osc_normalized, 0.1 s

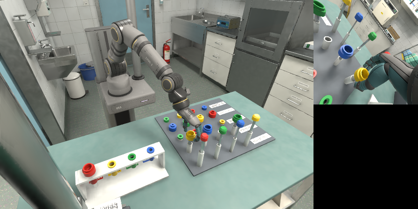R 587 161 112, 0 0 -100, 97 23 0, 47, tips 13 9 105, 18 69 106, 3 68 105. Base. Camera 972 -144 595, -75 32 -58, 41 91 -3

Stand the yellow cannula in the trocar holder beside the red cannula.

[-0.001, 0.000, -0.003, 0.000, 0.000, 0.000, 0.27, 0.000, 0.020, 0.000, 0.000, -0.008, 0.000, 0.000, 0.000, 0.000, 0.000, 0.000, 0.000]
